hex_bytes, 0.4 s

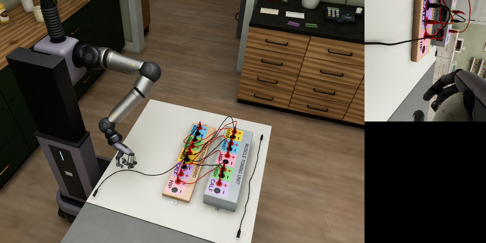R -236 1083 828, -10 71 -70, 99 -2 -17, 10, tips 14 24 90, 14 55 92, 5 36 63, -8 34 55. Base. Camera 1185, 0 69 72, 100 -1 0

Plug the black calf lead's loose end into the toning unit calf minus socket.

6F944CA528A48D3884E16800800800800800800800800800800800800800800800
